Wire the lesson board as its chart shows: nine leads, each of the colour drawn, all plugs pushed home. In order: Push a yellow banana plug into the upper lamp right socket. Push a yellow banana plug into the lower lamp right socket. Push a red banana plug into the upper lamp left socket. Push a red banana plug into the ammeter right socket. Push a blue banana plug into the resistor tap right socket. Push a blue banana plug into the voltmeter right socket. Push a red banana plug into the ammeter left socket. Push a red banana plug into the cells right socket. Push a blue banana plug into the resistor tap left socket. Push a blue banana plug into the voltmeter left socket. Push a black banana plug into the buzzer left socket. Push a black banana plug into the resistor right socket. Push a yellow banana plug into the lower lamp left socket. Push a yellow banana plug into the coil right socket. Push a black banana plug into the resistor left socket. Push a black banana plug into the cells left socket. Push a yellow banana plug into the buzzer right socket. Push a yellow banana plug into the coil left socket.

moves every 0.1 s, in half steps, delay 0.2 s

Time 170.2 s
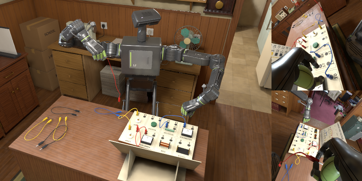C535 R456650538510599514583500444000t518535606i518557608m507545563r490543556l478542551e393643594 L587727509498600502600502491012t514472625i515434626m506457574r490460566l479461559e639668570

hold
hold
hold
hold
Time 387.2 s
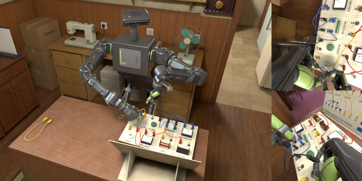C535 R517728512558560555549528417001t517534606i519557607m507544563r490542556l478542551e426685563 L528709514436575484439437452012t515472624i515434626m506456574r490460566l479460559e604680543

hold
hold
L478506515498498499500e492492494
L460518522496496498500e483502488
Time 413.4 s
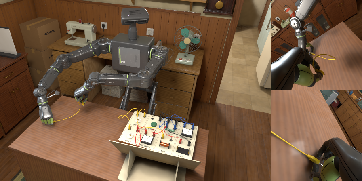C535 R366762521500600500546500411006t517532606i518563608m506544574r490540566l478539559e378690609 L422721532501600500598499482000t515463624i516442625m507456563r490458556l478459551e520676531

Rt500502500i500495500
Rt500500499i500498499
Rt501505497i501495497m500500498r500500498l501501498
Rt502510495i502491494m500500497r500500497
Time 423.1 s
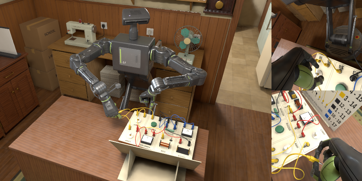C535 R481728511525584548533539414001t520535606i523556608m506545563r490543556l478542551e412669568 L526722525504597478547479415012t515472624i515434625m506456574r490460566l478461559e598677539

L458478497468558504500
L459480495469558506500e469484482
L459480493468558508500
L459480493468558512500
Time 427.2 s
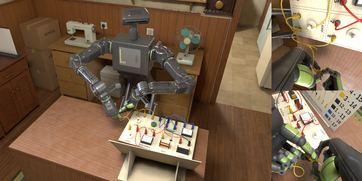C535 R481728511525584548533539414001t520534606i521556608m506545563r490543556l478542551e412669568 L485723511414547479470422446000t515464624i516443626m506456571r490460563l479461556e587687534

Ri502491495 Lm500500497r500500497l500500498
hold
Lm500500497r500499497l500499498
L498496504
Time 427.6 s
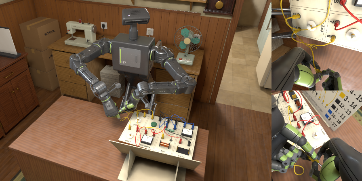C535 R481728511525584548534539414001t521534606i519556607m506545563r490543556l478542551e412669568 L485723511414547479470422446000t515463624i516442626m506456567r490460560l479461554e587687534

Lm500500497r500499498l500499498
hold
Rt501509496i501492496 Lm500499498r500499499l500499499
Rt500503499i500497499
Rt500499500i500501500
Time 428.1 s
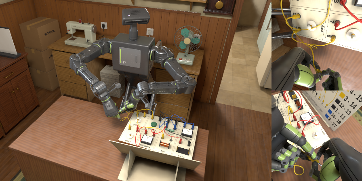C535 R481728511525584548534539414001t521534606i519556607m506545563r490543556l478542551e412669568 L485723511414547479470422446000t515463624i516442626m507456564r490459557l478460551e586687534

Rt500497501i500503500 Lr499499499l500499500
Rt501495501i500505500
Rt499492501i499510500m500499505r500498503l501498504
Rt497492500i499507500m500498507r500498506l500499503
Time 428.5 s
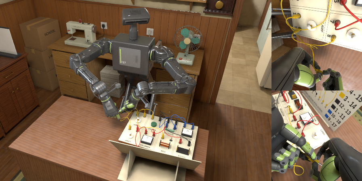C535 R481728511525584548533539414005t521532607i519558608m506545563r490543556l478542551e412669568 L485723511414547479470422446000t514463624i516442626m507455563r490458556l478458551e586687534

Rt497499499i499504500m500498507r500498506l501498506
Rm500500506r500500502l500499503
Rt499503499m500501504r500500502l500500503
R495498502m500501503r500500502l500500502
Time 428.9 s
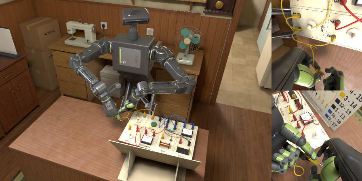C535 R481728511525584548533539414014t518525607i518566608m506542570r490541562l479540556e412669568 L485723511414547479470422446000t514463624i516442626m507455563r490457556l478458551e586687534

R476498494
R453498488499502502500t499494500i499506500r500500502l500500501 L503496503500498500500
R432492505493506506500t499493500i499507500r500500502l500500501 L519488506501494498500
R417482530485508509500t499495500i499505500 L537482505502488494500
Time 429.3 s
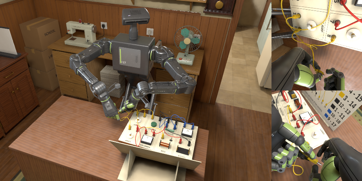C535 R477728510525584548533539414013t518527606i518566608m506543574r490541564l478539558e411669569 L485723511414547479470422445000t514463624i516442626m507455563r490457556l478458551e587687534

R411472553477512512500t499492502i499508501e411458570 L546484500505472489500
R411468568477514514500e411450585 L545490491508456482500
R412468573476516516500l501500501e421456592 L548494486511446479500
R412470571478516516500e429466598 L550496480513440475500
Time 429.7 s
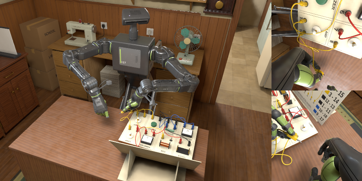C535 R459725517521591535523530407027t516518607i516576608m506544574r490541566l478539559e392661584 L494721511422553467475425439000t514463624i516442626m507455563r490457556l478458551e593684536

R414470572478514516500e438476602 L551496478515438476500
R414470572479514519500 L552496477517436477500
R418472569480516520500 L553496477520436480500
R425474563481514518500 L553494477522436484500
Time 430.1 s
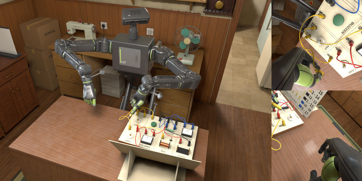C535 R439719531513598515509514401032t516515608i516579609m506544574r490541566l479539560e377655607 L506721505453569445495435424000t514463624i516442626m507455563r490457556l478458551e593680536

R441480551487510516500 L554494476523436486500
R458486536491508511500 L553496473524436489500
R478492516 L555496469526436491500
R494496504 L557498468527438494500e506492502
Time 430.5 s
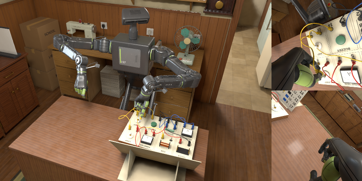C535 R424714543502600501498501400032t516515608i516579609m506544574r490541566l479539560e371658625 L519721500490582444527448419000t514463624i516442626m507455563r490457556l478458551e593678536

R502498501 L558498471527438499500e514494508
L558498471525436502500e514496508
L558498471525436507500
L559498469524438510500
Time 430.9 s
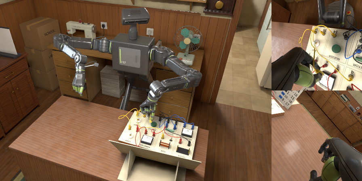C535 R422713544500600500497500400032t516515608i516579609m506544574r490541566l479539560e371658626 L533721493515592465563464432000t514463624i516442626m507455563r490457556l478458551e596677537

L561500470523438512500
L563500471522438514500
L563498471519438517500
L562500472516438518500
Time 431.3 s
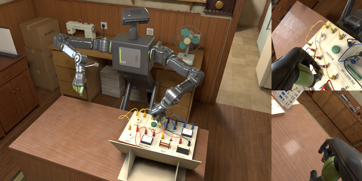C535 R422713544500600500497500400032t516515608i516579609m506544574r490541566l479539560e371658626 L546721487518598492592481465000t514463624i516442626m507455563r490457556l478458551e600678540

L559510474515442520500
L553524479514448517500e524506521
L533548488507468509500
L512566497501488503500
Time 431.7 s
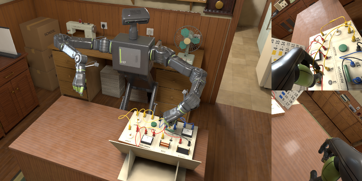C535 R422713544500600500497500400032t516515608i516579609m506544574r490541566l479539560e371658626 L559723481502599511600497508000t514463624i516442626m507455563r490457556l478458551e606679546

L501560503
L499542502
L499520502
L498504504
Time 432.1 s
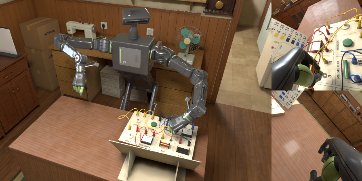C535 R422713544500600500497500400032t516515608i516579609m506544574r490541566l479539560e371658626 L562736480498599514598499518000t514463624i516442626m507455563r490457556l478458551e606684546

hold
hold
hold
hold
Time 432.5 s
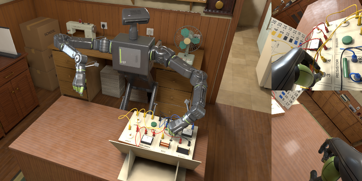C535 R422713544500600500497500400032t516515608i516579609m506544574r490541566l479539560e371658626 L562738480498599513598499518000t514463624i516442626m507455563r490457556l478458551e606684546

L497502503491500505500
L497508503483500510500
L498506504486500507500
L499502502
L496502498
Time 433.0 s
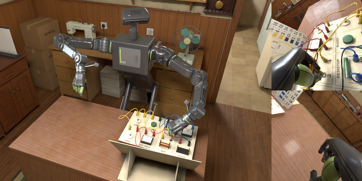C535 R422713544500600500497500400032t516515608i516579609m506544574r490541566l479539560e371658626 L561740480494600506598505517000t514463624i516442626m507455563r490457556l478458551e609685550

L496504498
L496506500
L497504501
L499504502
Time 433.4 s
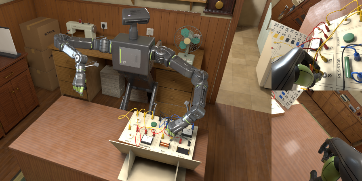C535 R422713544500600500497500400032t516515608i516579609m506544574r490541566l479539560e371658626 L561741480494600505598505517000t514463624i516442626m507455563r490457556l478458551e608685549

L499506502
L499504502
hold
hold
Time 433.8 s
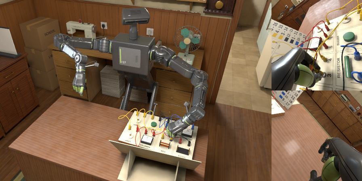C535 R422713544500600500497500400032t516515608i516579609m506544574r490541566l479539560e371658626 L561742480494600505598505517000t514463624i516442626m507455563r490457556l478458551e608686549

L501508503t503478491i504525489
L501516503
L501520503
L501518503
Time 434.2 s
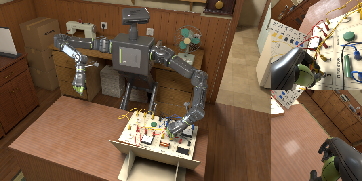C535 R422713544500600500497500400032t516515608i516579609m506544574r490541566l479539560e371658626 L561743480494600504598505517000t513463624i517443626m507455563r490457556l478458551e608686549

L500520504
L500524504
L503528503
L503528503
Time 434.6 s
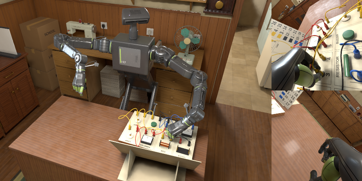C535 R422713544500600500497500400032t516515608i516579609m506544574r490541566l479539560e371658626 L561745480493600504598506517000t513463624i517443626m507455563r490457556l478458551e608687549

L503524503
hold
hold
L501512503
L499502502t505478491
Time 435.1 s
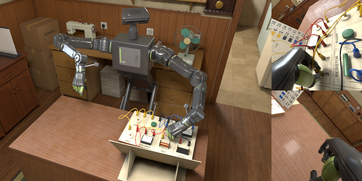C535 R422713545500600500497500400032t516515608i516579609m506544574r490541566l479539560e371658626 L561746480493600504598506518000t513463623i517443626m507455563r490457556l478458551e608688549

L499498502t504485494i502518492m500500502r500500502l500501501
L499496502t503498499i500504498m500503505r500501504l501503503
Lt502507501i498494500m500501509r500501506l501502505
Lt503507501i499492500r500501504
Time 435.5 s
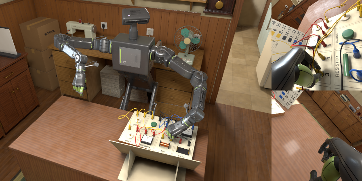C535 R422713544500600500497500400032t516515608i516579609m506544574r490541566l479539560e371658626 L561745480494600505598505517000t513464624i516443626m507455564r490458557l478459552e608687549

Lt502507501i498492500m500499505l500500502
L499492502i499496500r500500502l500500502
L499470502t500501500m500500502e503482497
L501442503t500504500i500496500r500500502
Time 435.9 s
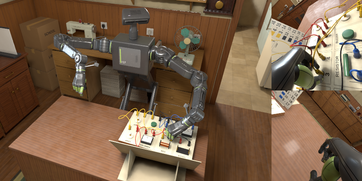C535 R422713544500600500497500400032t516515608i516579609m506544574r490541566l479539560e371658626 L561745480494600505598505517011t515472625i515435625m507456573r490459562l478460556e608687549

L502412505r500500502l501500502
L508396512t500505500i500496500
L526396531t500515500i500486500r500501501
L544406550t500515500i500485500
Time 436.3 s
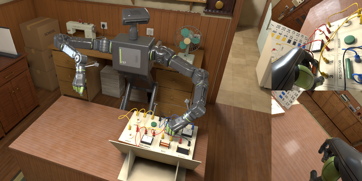C535 R422713544500600500497500400032t516515608i516579609m506544574r490541566l479539560e371658626 L561731480494600504598505517017t515475625i515431625m507456575r490459565l479461559e611681550

L549416558r500501501
L546424555
L535440544
L524458530
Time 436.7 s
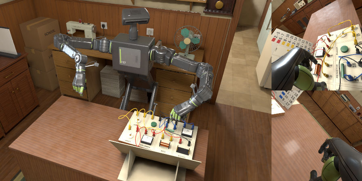C535 R422713544500600500498500400032t516515608i516579609m506544574r490541566l479539560e371658626 L571711491494600504598505517039t515490625i515416625m507456575r490460566l479461559e619674561

L511478516502500501500
hold
L499498502
hold
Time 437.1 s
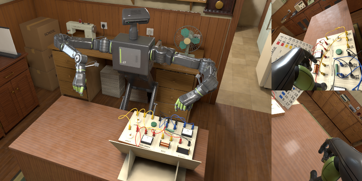C535 R422713544500600500497500400032t516515608i516579609m506544574r490541566l479539560e371658626 L575704496494600505598505517040t515491625i515416625m507456575r490460566l479461559e621673564

hold
hold
hold
hold
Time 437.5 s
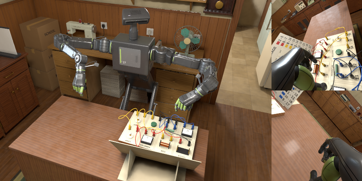C535 R422713544500600500497500400032t516515608i516579609m506544574r490541566l479539560e371658626 L575704496494600505598505517040t515491625i515416625m507456575r490460566l479461559e621673564

hold
hold
hold
hold
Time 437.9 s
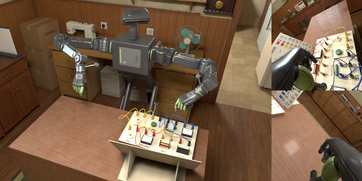C535 R422713544500600500497500400032t516515608i516579609m506544574r490541566l479539560e371658626 L575704496494600505598505517040t515491625i515416625m507456575r490460566l479461559e621673564

done
